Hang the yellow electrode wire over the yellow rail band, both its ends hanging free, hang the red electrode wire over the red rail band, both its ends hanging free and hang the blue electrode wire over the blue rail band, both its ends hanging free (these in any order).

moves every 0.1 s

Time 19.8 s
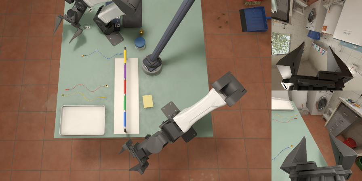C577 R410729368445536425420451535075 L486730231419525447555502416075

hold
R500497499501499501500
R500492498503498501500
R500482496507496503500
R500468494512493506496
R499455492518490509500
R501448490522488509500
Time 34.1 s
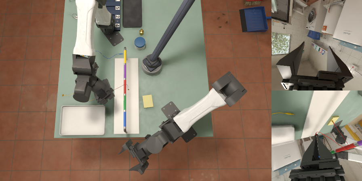C577 R473736301556574463577470557003 L486730231419525447555502416075

hold
hold
hold
hold
hold
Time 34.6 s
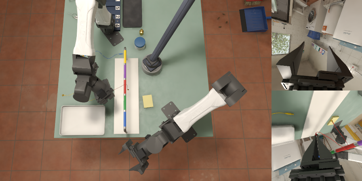C577 R473736301556574463577470557003 L486730231419525447555502416075

hold
R499508500501499499500
hold
R499508500501499499515
hold
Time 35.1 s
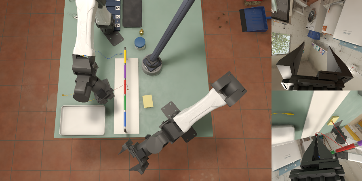C577 R473736301556575464577470557007 L486730231419525447555502416075

R499508500
hold
R498508500
R495507501
R491505501501499499505
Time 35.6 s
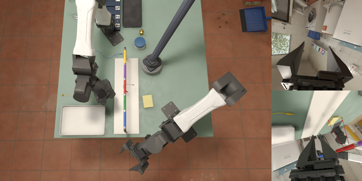C577 R473736301556575464577471557018 L486730231419525447555502416075

R485503501
R481501501
R482500501
R486498500
hold
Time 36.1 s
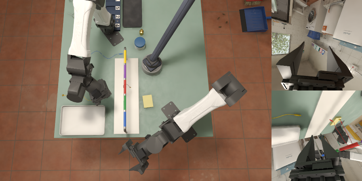C577 R467736301555575463577471556023 L486730231419525447555502416075

hold
hold
hold
R499500499
hold
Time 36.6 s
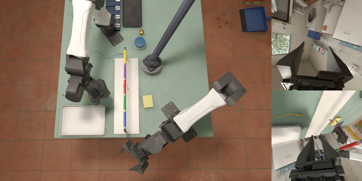C577 R466736301555575464577471557023 L486730231419525447555502416075

hold
hold
hold
hold
hold
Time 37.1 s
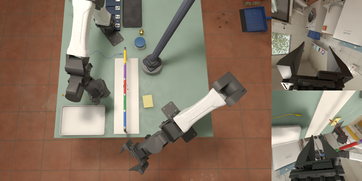C577 R466736301555575464577471557023 L486730231419525447555502416075

hold
hold
hold
hold
hold
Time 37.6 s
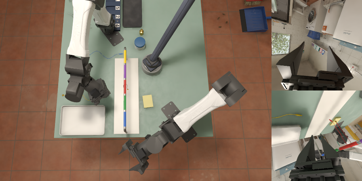C577 R466736301555575464577471557023 L486730231419525447555502416075

hold
hold
hold
R498501498500498499500
R496502498498496500500
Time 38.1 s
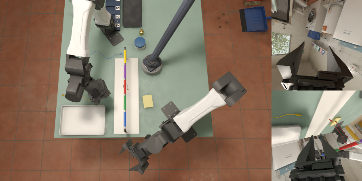C577 R466736301555575464577471557023 L486730231419525447555502416075

R493504499495491503500
R489505500492487506500
R484508502489482509500
R481510504488479512500
R481514506487477513500
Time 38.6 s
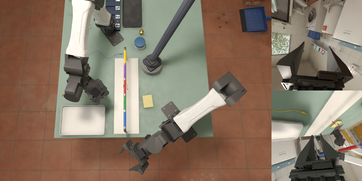C577 R464736300555575464570482569023 L486730231419525447555502416075

R483520508488478514500
R486531509491481512500
R488537507492485510500
R489535502
R490530497
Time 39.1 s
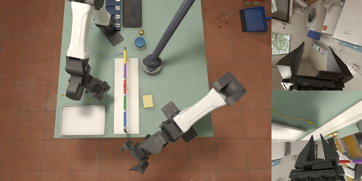C577 R461745304554578469556494583023 L486730231419525447555502416075

R491522494
R492516493
hold
hold
hold
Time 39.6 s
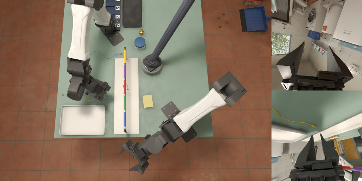C577 R460749302554577466554499584023 L486730231419525447555502416075

hold
hold
R494516501
R494521501
R493525501
R492528501
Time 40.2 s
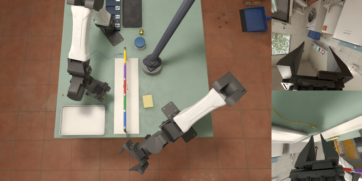C577 R460751302554577466554500584023 L486730231419525447555502416075

R492526500501501502500
R492523499
R493520498
R493518498
hold
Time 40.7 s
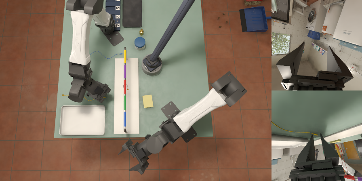C577 R459756302553578467554499584023 L486730231419525447555502416075

hold
R494515499
R494516499500501501477
hold
hold
hold
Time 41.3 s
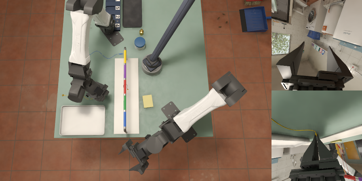C577 R459756301553577465554500584003 L486730231419525447555502416075

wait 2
R496510504
R496502505
R496488506
R497473507502501500500
R498454507502503498500
R498433505501504495500
R497417502498507491500
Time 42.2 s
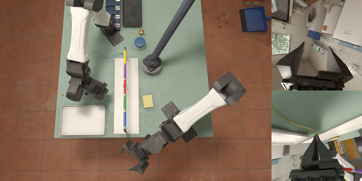C577 R459747302554577466555498583003 L486730231419525447555502416075

R499409504498509487500
R503409512500510483500
R509411519503510480500
R517412524504510479500
R524412528503510479500
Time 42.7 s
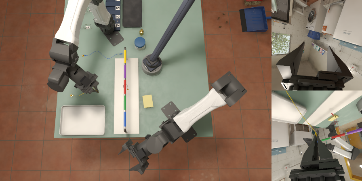C577 R457718302560568457563494578003 L486730231419525447555502416075

R533413534503509480500
R540415538502509482500
R546418541502508483500
R550423543501507485500
R554427544502506485500
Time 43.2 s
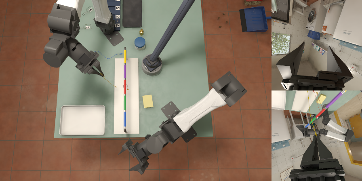C577 R469691312565557450568486572003 L486730231419525447555502416075

R554430545502506486500
R551432544502506486500
R549434543502507487500
R544439541502508488500
R539445537503508490500
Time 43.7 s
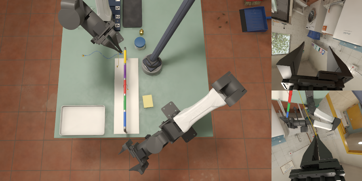C577 R487668326571546447567479571003 L486730231419525447555502416075

R534451532503509491500
R528458526504509492500
R523466521504509494500
R517473517504508495500
R511481514
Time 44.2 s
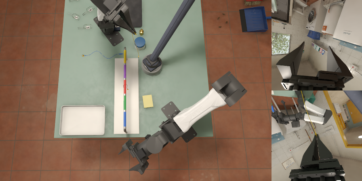C577 R497653334572540443568475569003 L486730231419525447555502416075

R506488510504507497500
hold
hold
hold
hold
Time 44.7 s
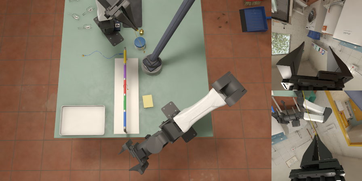C577 R498652335570540441571472565003 L486730231419525447555502416075

R500499504502501500500
hold
hold
hold
R501501503
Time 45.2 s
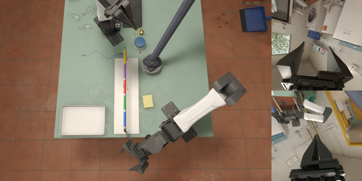C577 R498651335570540441571472565003 L486730231419525447555502416075

R501505503502500501500
R501510503503500501500
R500521502505500503500
R500535502507499504500
R499549500508498506500
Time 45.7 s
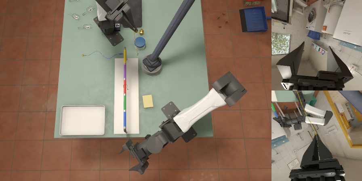C577 R498657336569545444571469563003 L486730231419525447555502416075

R498559498508497508500
R494566497507496509500
R489569496506496509500
R481567496505496509500
R473562495503496508500
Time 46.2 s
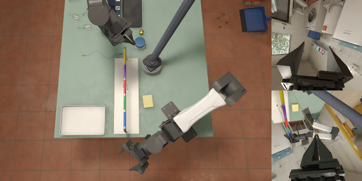C577 R495683337566561455573465559003 L486730231419525447555502416075

R464553495501496507500
R459547496500494506500
R455542498500493505500
R454542500501492504500
R458547504504491504500
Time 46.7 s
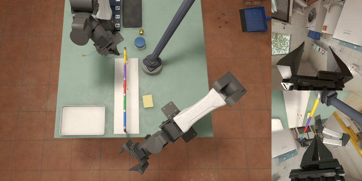C577 R479700334560567456576470558003 L486730231419525447555502416075

R464553506506491503500
R474555507506491503500
R484553506504491503500
R493552504503492502500
R499551499501494503500
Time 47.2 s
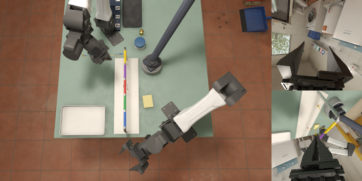C577 R471718337560573467573467560003 L486730231419525447555502416075

R501551494500496503500
R502551492500497504500
R501547490499497505500
R501541490499498505500
R500532490
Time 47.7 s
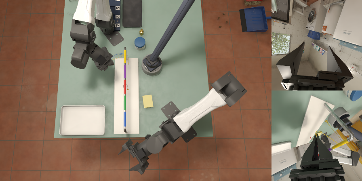C577 R472734337560575472571466562003 L486730231419525447555502416075

R499524491
R499516492499500503500
hold
hold
hold
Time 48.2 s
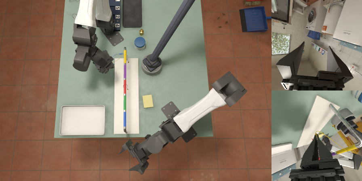C577 R472738335559575470571469563003 L486730231419525447555502416075

hold
hold
hold
hold
hold
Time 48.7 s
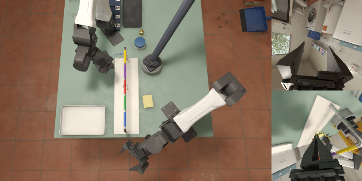C577 R472738334559575470571469563003 L486730231419525447555502416075

hold
R500505500501500501515
hold
hold
hold
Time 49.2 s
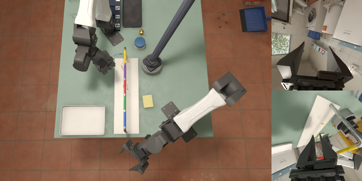C577 R472738335559575470571469563018 L486730231419525447555502416075

R498505500
R495504500
R490503501501500501505
R483500501
R480498501501500501504
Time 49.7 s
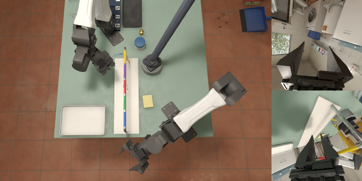C577 R470738335558576470572469562024 L486730231419525447555502416075

R481495500
R487494499
hold
hold
hold
